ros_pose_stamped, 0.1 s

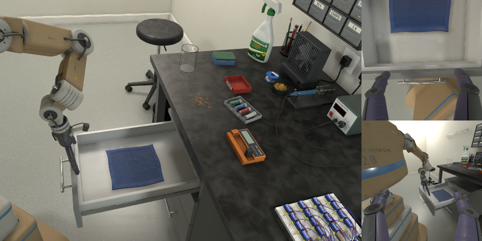R 336 -101 941, -41 90 -13, 91 40 -8, 126, tips 0 -74 146, 0 74 147. L 166 374 612, 13 13 -98, 71 -71 0, 126, tips 0 75 146, 0 -74 147. Camera 772 -151 1486, -28 69 -66, 88 46 10
right_pose: {position: {x: 0.3361, y: -0.1009, z: 0.9410}, orientation: {x: -0.433, y: -0.615, z: -0.335, w: 0.568}}
right_gripper: {position: 0.1261}
right_thumb: {thumb_x: 0.0000, thumb_y: -0.0744, thumb_z: 0.1461}
right_index: {index_x: 0.0000, index_y: 0.0736, index_z: 0.1467}
left_pose: {position: {x: 0.1663, y: 0.3737, z: 0.6125}, orientation: {x: -0.920, y: -0.382, z: -0.084, w: 0.033}}
left_gripper: {position: 0.1261}
left_thumb: {thumb_x: 0.0000, thumb_y: 0.0749, thumb_z: 0.1461}
left_index: {index_x: 0.0000, index_y: -0.0736, index_z: 0.1469}

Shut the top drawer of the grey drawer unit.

right_pose: {position: {x: 0.3363, y: -0.1013, z: 0.9408}, orientation: {x: -0.433, y: -0.615, z: -0.335, w: 0.567}}
left_pose: {position: {x: 0.1350, y: 0.3436, z: 0.5994}, orientation: {x: -0.921, y: -0.382, z: -0.073, w: 0.033}}
left_thumb: {thumb_x: 0.0000, thumb_y: 0.0748, thumb_z: 0.1461}
